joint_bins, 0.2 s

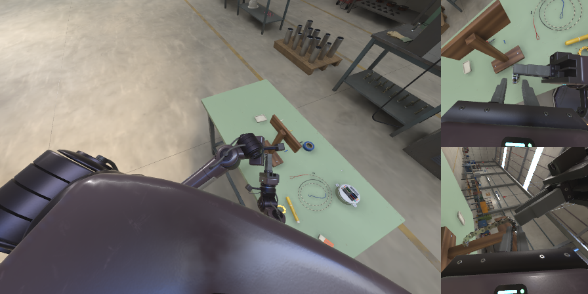R joints -16 -1 -14 77 -11 50 83, 479 -55 190, 88 30 38, -34 -18 93, 8. L joints -1 3 -31 111 -9 -75 145, 467 -22 211, 46 -29 -84, -88 -29 -38, 30. Torso joints 945. Base. Camera 115 27 790, 47 20 -86, 40 -92 0

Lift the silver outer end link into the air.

128 128 128 128 128 128 128 1 131 129 126 121 131 133 128 71 128 128 128 128
